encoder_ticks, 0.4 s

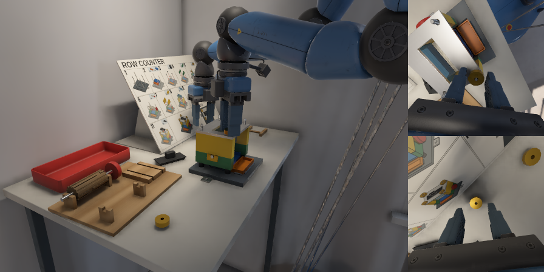R joints -8 19 64 0 -83 -138, 542 -148 63, 1 0 -100, -56 -83 -1, 43. L joints -28 -7 108 0 -102 74, 355 68 130, 0 0 -100, -72 69 0, 35. Torso joints 808. Base. Camera 129 626 326, 44 -83 -34, -88 -47 2
1954,2268,2774,2050,1106,483,43,1725,1971,3279,2048,891,2894,35,808,0,0,2048

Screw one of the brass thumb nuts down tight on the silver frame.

1954,2268,2774,2050,1106,483,44,1727,1972,3279,2049,889,3216,29,808,0,0,2048
